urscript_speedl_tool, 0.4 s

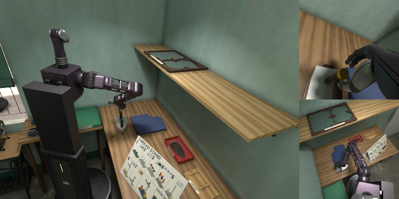R -198 899 1260, -1 100 0, 22 0 98, 39, tips 13 14 104, 20 65 105, 5 65 105, -8 34 55, -19 34 49. Base. Camera 1048, 4 51 86, 100 -8 0

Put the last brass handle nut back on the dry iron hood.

speedl(in_tool([0.013, -0.193, -0.013, 0.01, -0.01, -1.51]), a=5)
rq_move(134)
set_thumb([0.000, 0.000, 0.000])
set_index([0.000, 0.000, 0.000])
set_middle([0.000, 0.000, 0.000])
set_ring([0.000, 0.000, 0.000])
set_little([0.002, -0.003, 0.003])
set_base([0.000, 0.000, 0.000])
